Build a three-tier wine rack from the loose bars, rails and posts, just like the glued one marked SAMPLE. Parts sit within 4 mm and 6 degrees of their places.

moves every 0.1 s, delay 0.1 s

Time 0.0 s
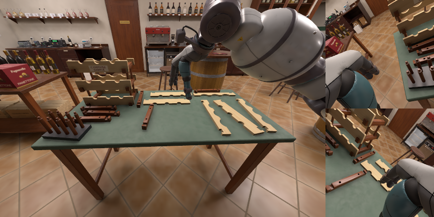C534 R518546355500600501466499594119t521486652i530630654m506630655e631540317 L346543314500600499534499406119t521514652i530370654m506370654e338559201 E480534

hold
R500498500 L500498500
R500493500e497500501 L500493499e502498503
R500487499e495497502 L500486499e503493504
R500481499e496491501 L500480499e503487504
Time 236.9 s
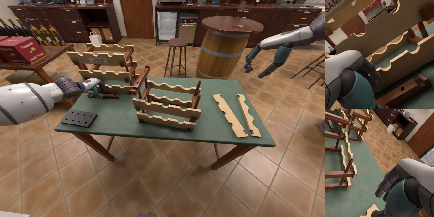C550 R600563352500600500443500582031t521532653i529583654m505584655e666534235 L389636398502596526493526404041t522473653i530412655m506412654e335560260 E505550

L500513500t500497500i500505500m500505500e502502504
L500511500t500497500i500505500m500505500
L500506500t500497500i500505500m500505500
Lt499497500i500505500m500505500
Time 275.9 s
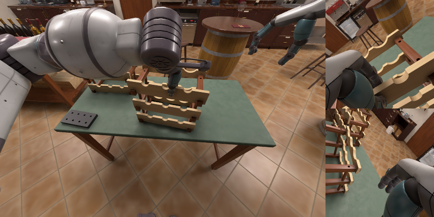C550 R600546352500600500443500582085t521505653i530610655m506610654e665527238 L508577336497600501477500403008t521457653i530429654m506428654e390539324 E505550

Lt500501500i500499500m500499500
hold
Lt500500499i500499500m500499500
L500498500i500499500m500499500
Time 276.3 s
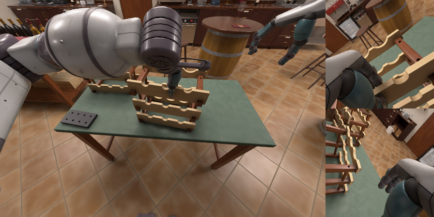C550 R600546352500600500443500582085t521505653i530610655m506610654e665527238 L508576336497600501477500403013t522459653i530427654m506426654e390538324 E505550

L500491500t500504500i500495500m500495500
L498482500t500509500i500491500m500491500e497486499
L489474503500502500500t500511500i500488500m500489500
L478470508500504500500t500511500i500488500m500488500
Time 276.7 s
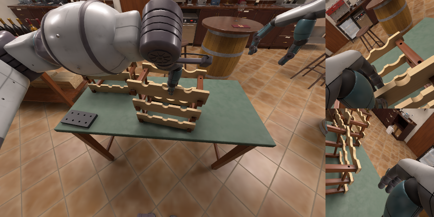C550 R600546352500600500443500582085t521505653i530610655m506610654e665527238 L508571336497600501477500403025t522465653i530420654m506420654e388534323 E505550

L465473513499506499500t500511500i499488500m500489500
L456479515499507499500t500511500i499489500m500489500
L451484517499508499500t500511500i500489500m500489500
L450487518500509500500t500510500i500490500m500490500e451501460
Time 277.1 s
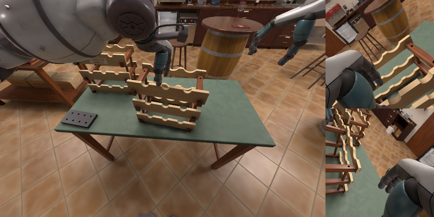C550 R600546352500600500443500582085t521505653i530610655m506610654e665527238 L493561342497600501468500405053t522479653i530405654m506405654e370533311 E505550

L450490518500509500500e454501458
L450492517500508500500e458505458
L450492518500508499500e464505459
L449492518499509499500e468503460
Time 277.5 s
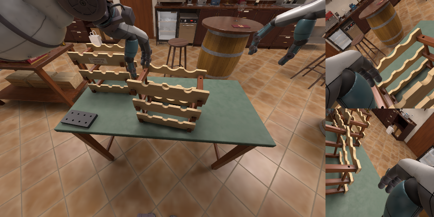C550 R600546352500600500443500582085t521505653i530610655m506610654e665527238 L471556349498600501455500411069t522487653i530397654m506397654e352534294 E505550

L449492518499509500500e472503463
L450492518500508500500e478501467
L450491518500508500500
L450489518500508500500
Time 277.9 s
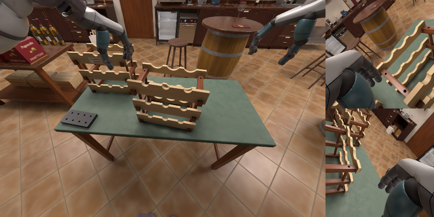C550 R600546352500600500443500582085t521505653i530610655m506610654e665527238 L450553357499600500444499417070t522487653i530397654m506397654e341535279 E505550

L451489517499508500500
L452487517499508500500
L456487516500508500500
L461488514500507500500
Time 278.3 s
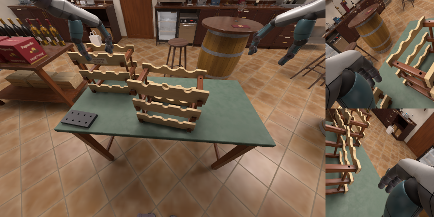C550 R600546352500600500443500582085t521505653i530610655m506610654e665527238 L427547366500600499433499426070t522487653i530397654m506397654e337535272 E505550

L470490510500505500500e497496494
L479494507499503500500
L489496504
L497499502500500501500
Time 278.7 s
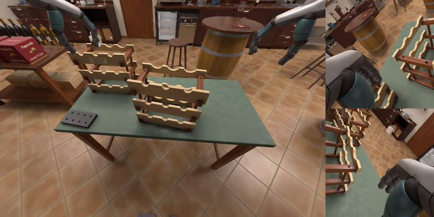C550 R600546352500600500443500582085t521505653i530610655m506610654e665527238 L418544369500600499428499430070t522487653i530397654m506397654e336534270 E505550

hold
hold
hold
hold
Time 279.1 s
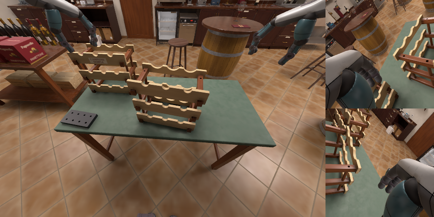C550 R600546352500600500443500582085t521505653i530610655m506610654e665527238 L418544369500600499429499430070t522487653i530397654m506397654e336534270 E505550

hold
hold
hold
hold
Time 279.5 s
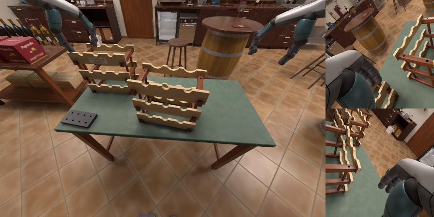C550 R600546352500600500443500582085t521505653i530610655m506610654e665527238 L418544369500600499429499430070t522487653i530397654m506397654e337534270 E505550

hold
hold
hold
hold
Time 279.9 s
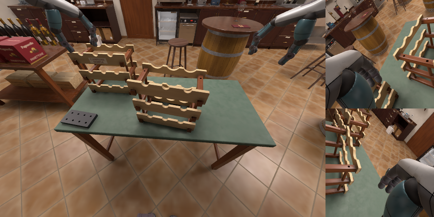C550 R600546352500600500443500582085t521505653i530610655m506610654e665527238 L418544369499600499429499430070t522487653i530397654m506397654e336534270 E505550

done
